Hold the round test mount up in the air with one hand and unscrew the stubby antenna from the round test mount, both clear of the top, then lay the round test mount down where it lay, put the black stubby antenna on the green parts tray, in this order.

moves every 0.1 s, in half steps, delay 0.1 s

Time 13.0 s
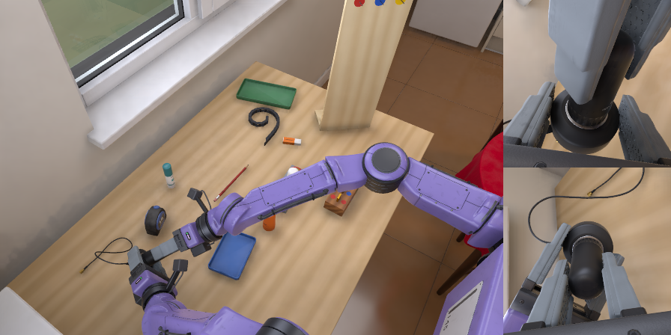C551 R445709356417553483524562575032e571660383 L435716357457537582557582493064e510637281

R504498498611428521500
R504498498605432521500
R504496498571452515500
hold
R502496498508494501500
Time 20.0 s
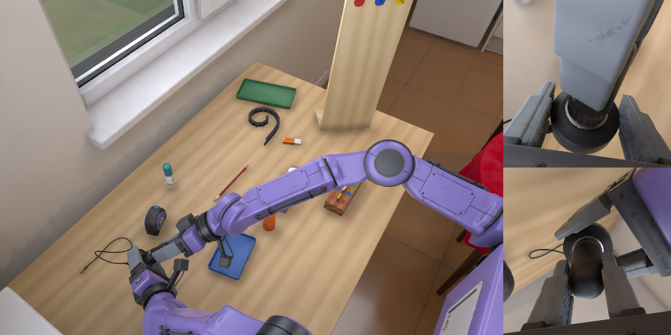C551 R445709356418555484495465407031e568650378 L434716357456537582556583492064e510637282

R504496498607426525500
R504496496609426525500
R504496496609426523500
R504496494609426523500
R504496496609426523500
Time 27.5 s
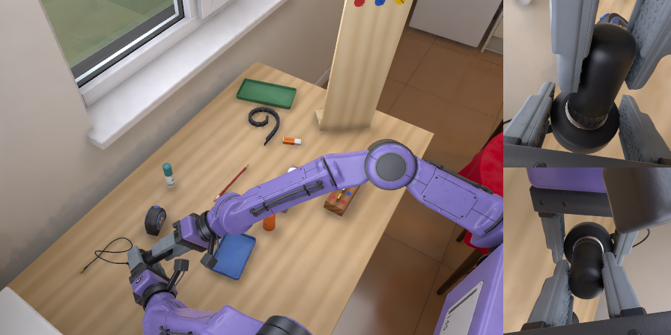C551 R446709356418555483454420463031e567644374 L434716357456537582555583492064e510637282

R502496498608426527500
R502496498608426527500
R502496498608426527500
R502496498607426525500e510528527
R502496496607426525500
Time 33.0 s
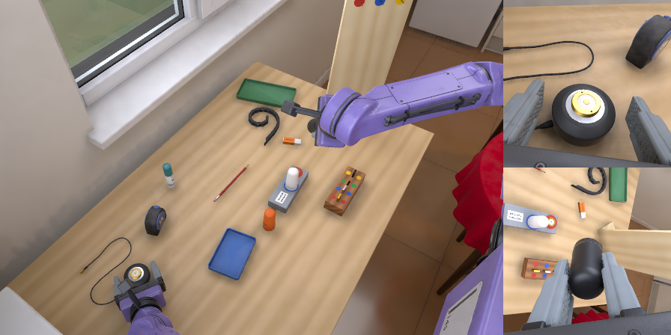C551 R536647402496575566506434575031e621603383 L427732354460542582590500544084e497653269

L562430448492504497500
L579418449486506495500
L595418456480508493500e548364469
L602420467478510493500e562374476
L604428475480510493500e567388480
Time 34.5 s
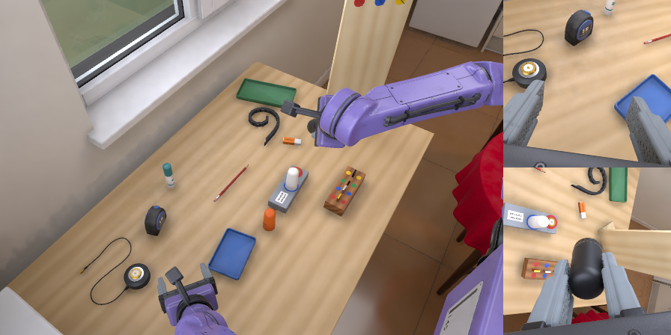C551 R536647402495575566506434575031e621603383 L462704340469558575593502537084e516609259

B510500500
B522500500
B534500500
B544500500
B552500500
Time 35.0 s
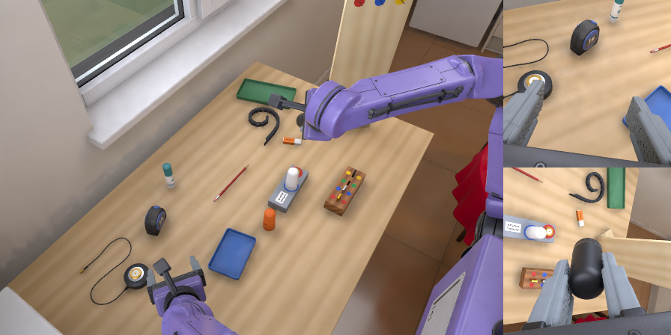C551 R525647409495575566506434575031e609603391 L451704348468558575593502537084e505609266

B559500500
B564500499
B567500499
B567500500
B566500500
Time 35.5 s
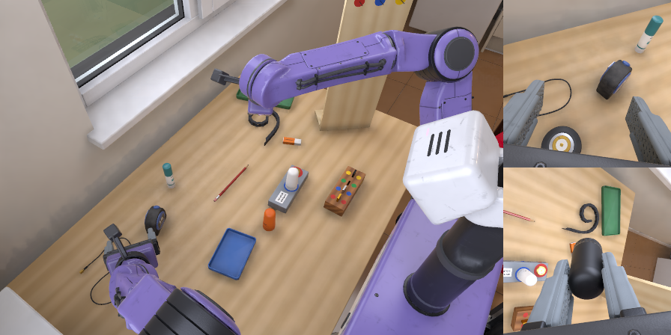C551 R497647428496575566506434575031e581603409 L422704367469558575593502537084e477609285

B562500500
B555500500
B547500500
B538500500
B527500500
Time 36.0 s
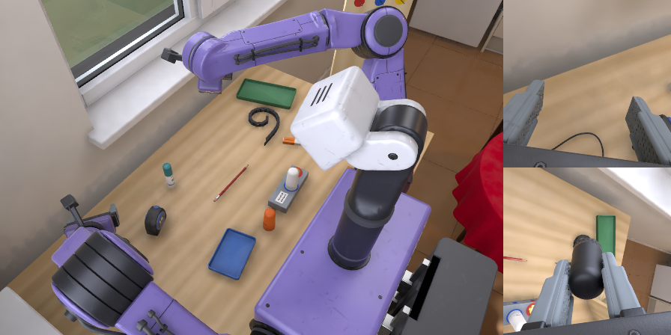C551 R473647444496575566506434575031e558603424 L399704382469558575593502537084e454609300

B515500500
hold
hold
hold
hold
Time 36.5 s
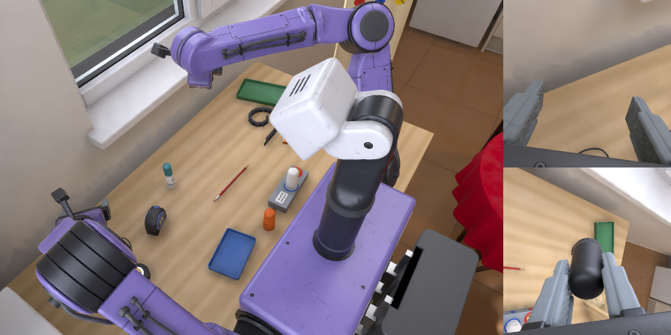C551 R471647445495575566506434575031e555603426 L397704384469558575593502537084e451609302

hold
hold
hold
hold
R519498513492512501500
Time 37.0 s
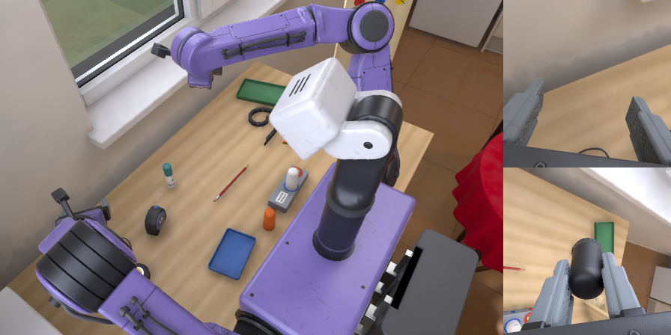C551 R471647445496575566506434575031e555603426 L396704384469558575593502537084e451609302

R536498530484524501500
R549496541480532501500
R555496544478534501500
R563496546474540498500
R571496553470550498500
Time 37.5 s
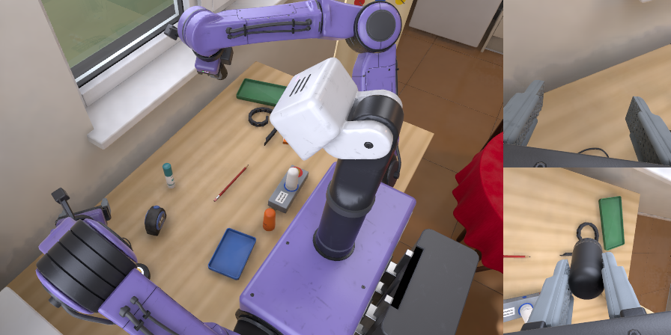C551 R481646454509584553525446581031e560603427 L396704384469558575593502537084e451609302

R578496559468562494500
R584498564468572492500
R586500566471580488500
R586502566473586486500
R584506568479592483500
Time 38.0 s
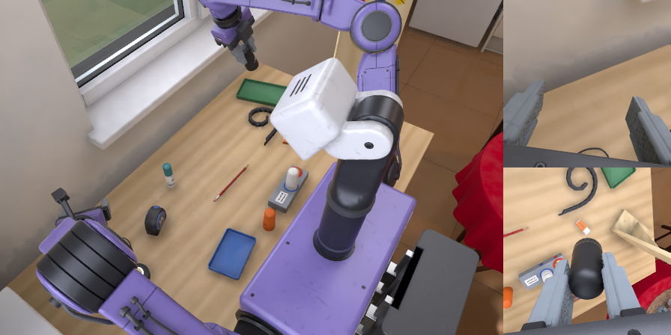C551 R500646468535592517565463566031e557602425 L396704384469558575593502537084e451609302

R582514569487598479500
R574522569500602476500
R566532566510604475500
R552544566520604475500
R542558563528602474500
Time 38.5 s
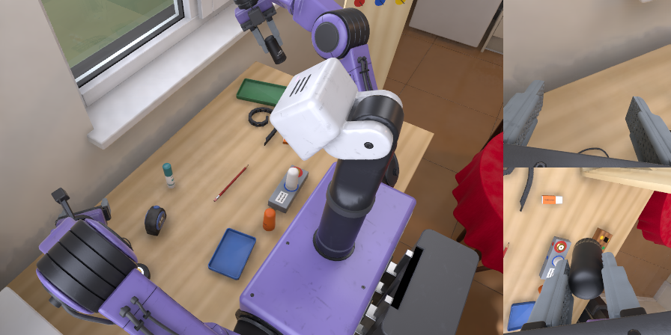C551 R516652484549585480587450500031e540608427 L396704384469558575593502537084e451609302

R532572564536598474500
R524584566542596477500
R515596571547596483500
R511606575549596487500
R507612581551592493500
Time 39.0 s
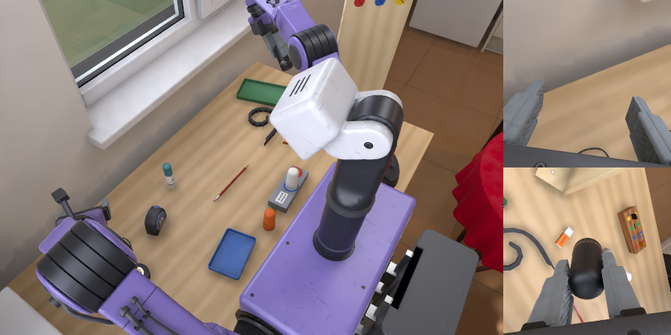C551 R522672499543586471548451427031e533626438 L396704384469558575593502537084e451609302

R505616584550590499500
R504616590552586509500
R504614592549582517500
R504608594546578525500
R504602592544572529500
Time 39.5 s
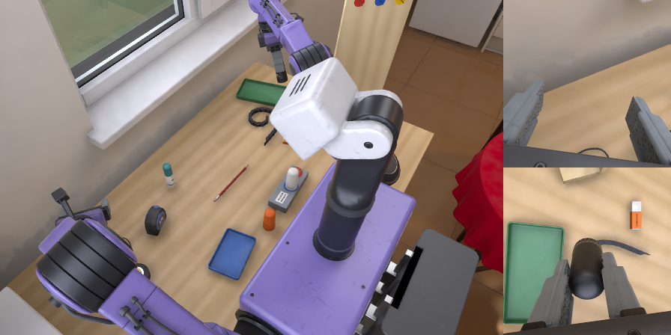C551 R523698519520596483488485402031e537643448 L396704384469558575593502537084e451609302

R505590582538560529500
R506576567530546526500
R505554544519528519500
R504536524509514511500
R501518510
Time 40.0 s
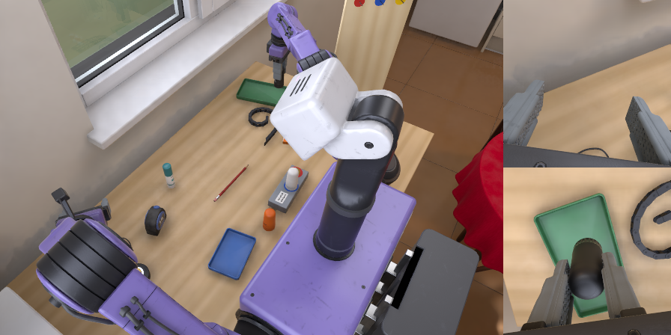C551 R524714532500600499457500410031e541649451 L396704384469558575593502537084e451609302

R500508504
hold
hold
hold
R500508498
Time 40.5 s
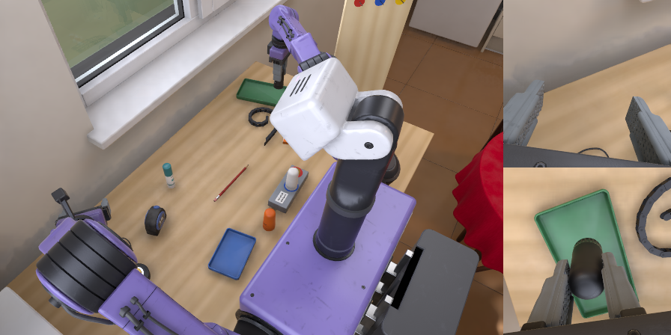C551 R524715533500600500457500410031e542650451 L396704384469558575593502537084e451609302

R500520498
R500538500
R500552500
R500554500
R500546500
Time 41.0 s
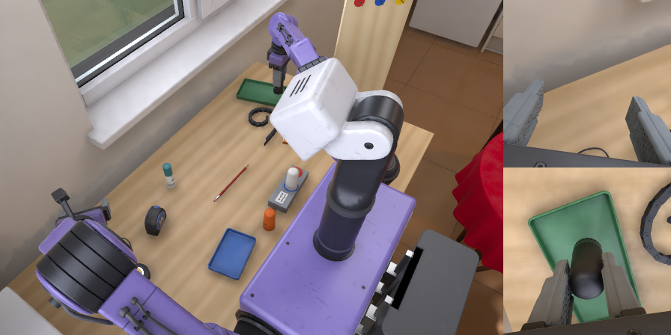C551 R524724533500600500457500410031e541655452 L396704384469558575593502537084e451609302

R500534500
R500522500
R500512500
hold
hold
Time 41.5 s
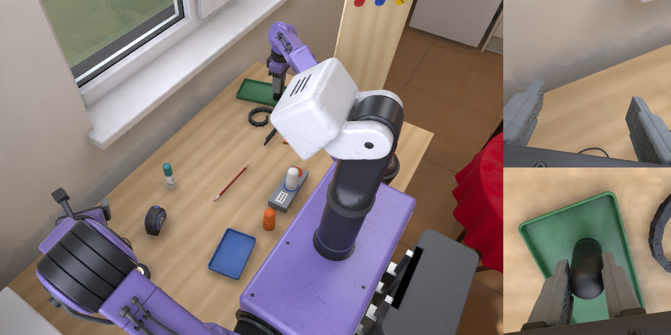C551 R524729533500600500457500410031e542659452 L396704384469558575593502537084e451609302

hold
hold
R498502500
hold
hold
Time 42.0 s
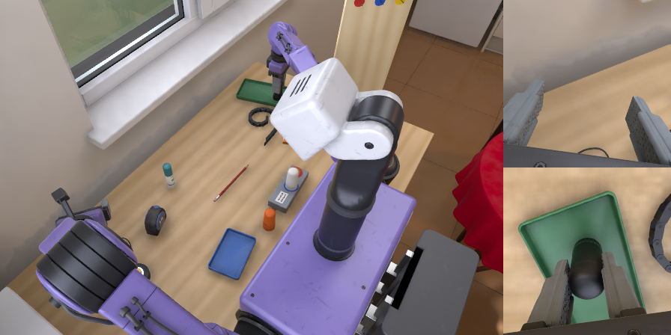C551 R524729533500600500457500410031e542659452 L396704384469558575593502537084e451609302

hold
R498502500500500502524
hold
hold
R500502500500500500500
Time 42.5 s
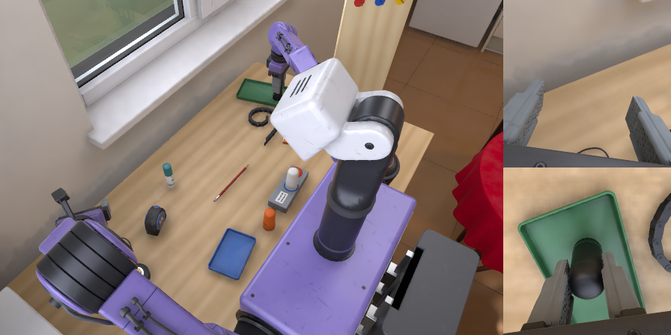C551 R524729533500600500457500410033e542659452 L396704384469558575593502537084e451609302

hold
hold
R500494500
R500488500
R500472498
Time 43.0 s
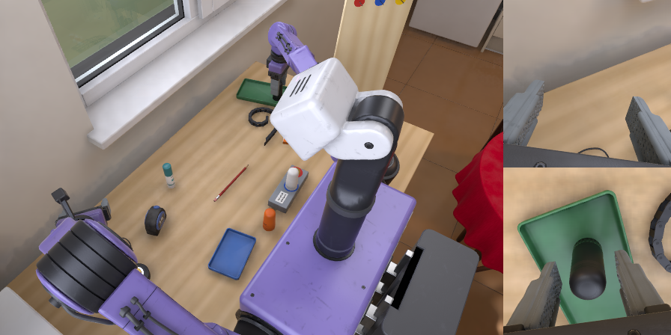C551 R524728533500600500457500410055e542658452 L396704384469558575593502537084e451609302

R500456496
R501434492
R503418486
R505414480
R506424474e488422475
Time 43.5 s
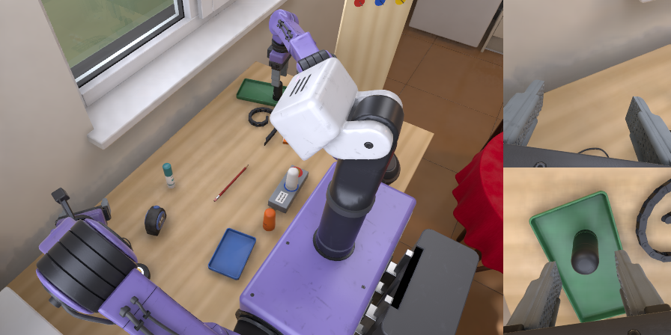C551 R524714531500600500457500410055e540644450 L396704384469558575593502537084e451609302

R508442474e488436475
R505462478
R503480486
hold
R500498498
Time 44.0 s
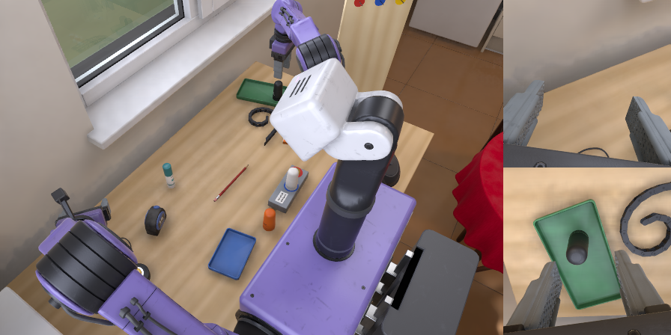C551 R525706527500600500457500410055e538634445 L396704384469558575593502537084e451609302

hold
hold
hold
hold
hold
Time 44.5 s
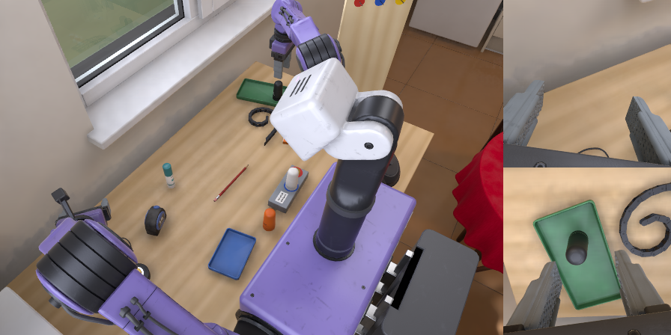C551 R525705527500600500457500410055e538634445 L396704384469558575593502537084e451609302

hold
hold
hold
hold
hold
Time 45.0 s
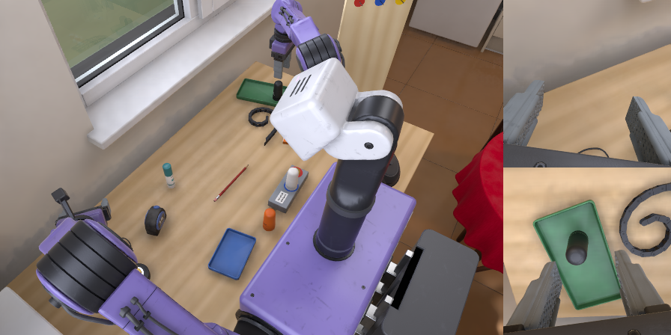C551 R525705527500600500457500410055e538634445 L396704384469558575593502537084e451609302

hold
hold
hold
hold
hold
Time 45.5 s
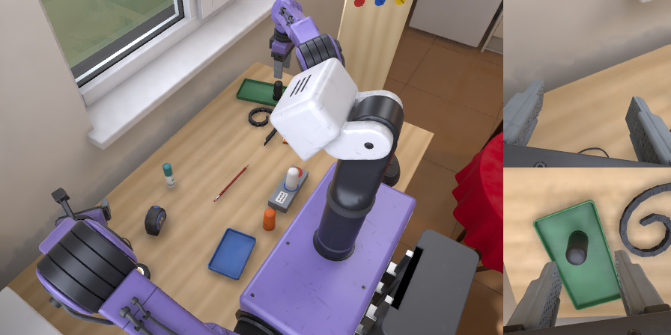C551 R525706527500600500457500410055e538634445 L396704384469558575593502537084e451609302

hold
hold
hold
hold
hold
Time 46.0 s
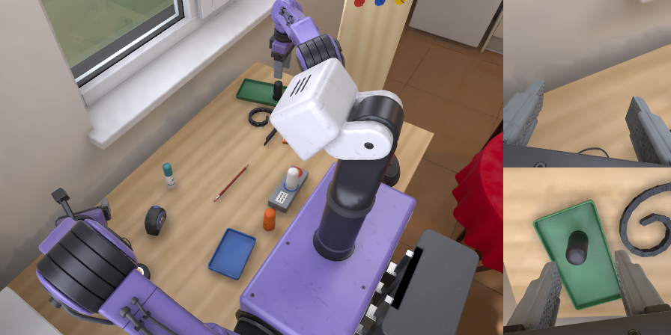C551 R525706527500600500457500410055e538634445 L396704384469558575593502537084e451609302

done
